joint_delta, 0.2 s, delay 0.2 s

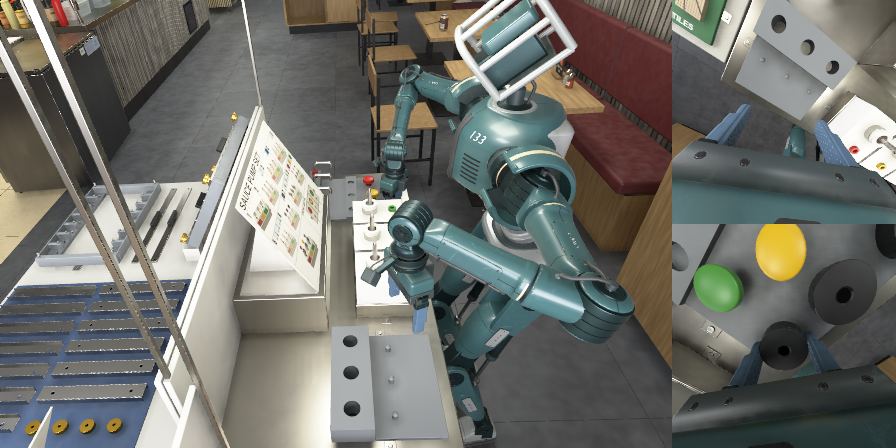R joints 86 67 -122 135 62 -67 109, 277 -249 27, 0 0 -100, -56 -83 0, 57. L joints 110 91 -94 121 -82 104 -129, 323 411 251, 0 1 -100, 35 -94 -1, 90. Torso joints 425. Base. Camera 418 992 913, 4 -79 -61, -100 0 -6

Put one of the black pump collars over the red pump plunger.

R534520524529546464487490
